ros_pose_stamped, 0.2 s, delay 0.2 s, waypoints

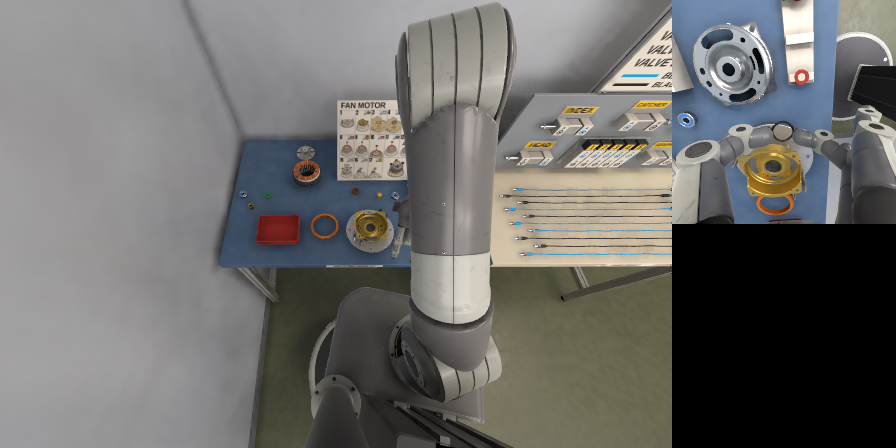R 442 26 80, 0 0 -100, -100 -6 0, 23, tips 0 -26 158, 30 103 174, 0 21 160, -30 95 176. Base. Camera 3 170 872, 46 10 -88, 21 -98 0
pose: {position: {x: 0.4423, y: 0.0262, z: 0.0799}, orientation: {x: 0.728, y: -0.686, z: 0.001, w: 0.000}}
gripper: {position: 0.0230}
thumb: {thumb_x: 0.0000, thumb_y: -0.0256, thumb_z: 0.1580}
index: {index_x: 0.0303, index_y: 0.1026, index_z: 0.1736}
middle: {middle_x: 0.0000, middle_y: 0.0207, middle_z: 0.1603}
ring: {ring_x: -0.0303, ring_y: 0.0945, ring_z: 0.1761}
base: {forward: 0.0000, left: 0.0000, turn_left: 0.000}

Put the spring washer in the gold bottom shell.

pose: {position: {x: 0.4516, y: 0.1177, z: 0.0819}, orientation: {x: 0.790, y: -0.614, z: -0.001, w: -0.001}}
gripper: {position: 0.0083}
thumb: {thumb_x: 0.0000, thumb_y: -0.0206, thumb_z: 0.1558}
index: {index_x: 0.0303, index_y: 0.1076, index_z: 0.1702}
middle: {middle_x: 0.0000, middle_y: 0.0137, middle_z: 0.1569}
ring: {ring_x: -0.0303, ring_y: 0.0941, ring_z: 0.1763}
base: {forward: -0.0004, left: 0.0000, turn_left: 0.000}
